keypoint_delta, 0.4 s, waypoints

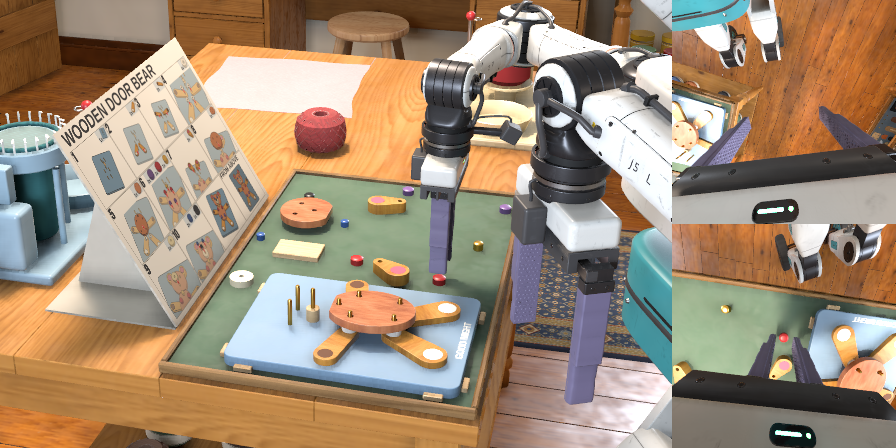R 154 752 1376, 0 100 -1, -25 -1 -97, 31. L 208 581 887, 0 100 0, 21 0 -98, 128. Camera 1601, 0 45 89, 100 -1 0

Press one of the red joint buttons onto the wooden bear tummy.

R499514500499499501500499501
